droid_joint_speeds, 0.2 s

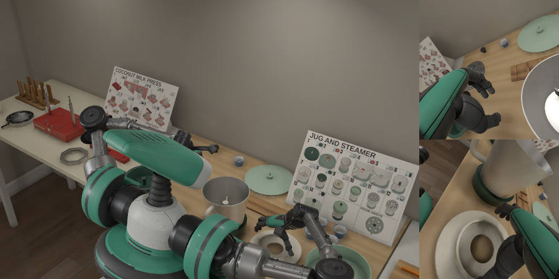R joints 122 80 -120 124 113 -51 -45, 407 -200 46, -1 0 -100, 22 98 0, 96, tips 15 -32 111, 21 125 111, 4 125 113, -12 126 109, -29 121 88. L joints 136 54 -101 137 79 -96 103, 420 149 195, 1 1 -100, -92 -40 -1, 36, tips 15 -22 124, 24 -72 126, 6 -72 125, -10 -40 66, -21 -40 59. Torso joints 177. Base. Camera -666 -752 1234, 67 51 -54, 60 -80 -2

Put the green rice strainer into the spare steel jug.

[0.00, 0.00, 0.00, 0.00, 0.00, 0.00, 0.00, 0.00, 0.000, 0.000, 0.000, 0.000, 0.000, 0.000, 0.000, 0.000, 0.000, 0.000, 0.000, 0.000, 0.000, 0.000, 0.000, -0.10, 1.13, -0.16, 0.33, -0.46, 0.32, -1.03, 0.63, 0.000, 0.000, 0.000, 0.000, 0.000, 0.000, 0.000, 0.000, 0.000, 0.000, 0.000, 0.000, 0.000, 0.000, 0.000, 0.000, 0.000, 0.000, 0.00]
